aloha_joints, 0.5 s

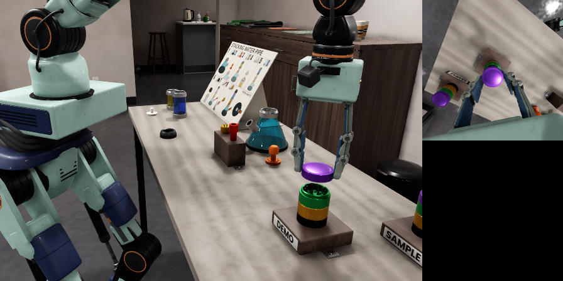R joints -5 52 -17 65 15 65 80, 658 -50 930, 0 0 -100, -100 4 0, 55. Torso joints 356. Base. Camera 702 -670 1192, -35 87 -35, 92 38 1
[-0.080, 0.907, -0.300, 1.132, 0.257, 1.140, 1.390, 0.40, 0.356, 0.000, 0.000, 0.000]

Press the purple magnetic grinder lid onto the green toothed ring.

[-0.078, 0.919, -0.300, 1.136, 0.257, 1.119, 1.387, 0.32, 0.356, 0.000, 0.000, 0.000]
